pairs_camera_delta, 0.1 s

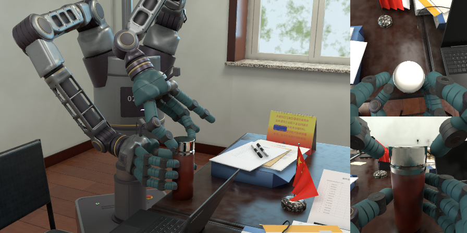R 14 168 1318, 78 24 -58, -62 18 -76, 61, tips 0 -46 231, 37 43 234, 0 43 234, -37 43 234. L 18 66 1292, 51 85 -13, -53 19 -82, 81, tips 0 56 232, 37 -158 212, 0 -53 234, -37 -160 210. Camera 1319, 1 -97 -23

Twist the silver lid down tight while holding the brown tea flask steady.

R: position x=+0 y=+0 z=+0 grip=-15 thumb thumb_x=+0 thumb_y=+26 thumb_z=-8 index index_x=+0 index_y=-14 index_z=-4 middle middle_x=+0 middle_y=-15 middle_z=-4 ring ring_x=+0 ring_y=-15 ring_z=-4 | L: position x=+0 y=+0 z=-1 rotation rx=-0.5 ry=+0.5 rz=-0.2 grip=+1 thumb thumb_x=+0 thumb_y=+0 thumb_z=+0 index index_x=+0 index_y=-6 index_z=-6 middle middle_x=+0 middle_y=+1 middle_z=+0 ring ring_x=+0 ring_y=-6 ring_z=-6
